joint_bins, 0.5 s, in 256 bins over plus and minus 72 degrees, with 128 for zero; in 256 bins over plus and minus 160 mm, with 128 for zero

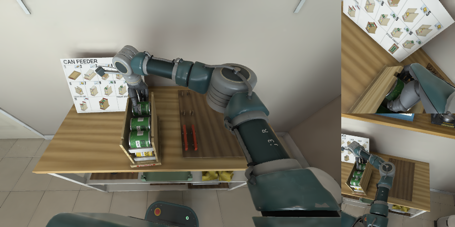R joints 90 -9 -92 67 83 -85 60, 490 225 1003, -45 -15 -88, 85 24 -48, 72, tips 15 3 124, 21 89 126, 4 90 126, -13 90 122, -27 91 108. Torso joints 733. Base. Head 9 52. Camera 129 12 1447, 61 10 -79, 16 -99 0

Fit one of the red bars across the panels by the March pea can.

128 131 128 137 127 127 134 188 128 128 128 128 128 128 128 128 128 128 128 128 128 128 128 128 128 128 128 128 128
